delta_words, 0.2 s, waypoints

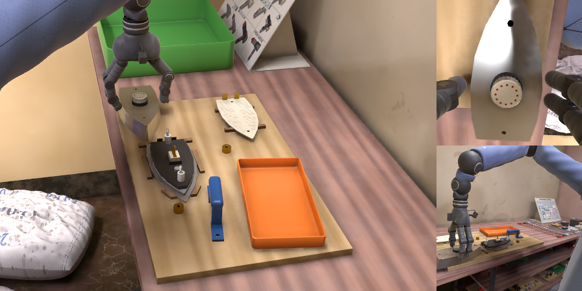R -173 760 1413, 0 100 1, -97 0 -24, 96, tips 0 -64 177, 15 53 178, -15 56 178. Base. Camera 830, 2 53 85, 100 -3 0

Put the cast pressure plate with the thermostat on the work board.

R right 2 up 45 near 5 tipaway 0 open 25t500489500i500518500m500515500 B500500500
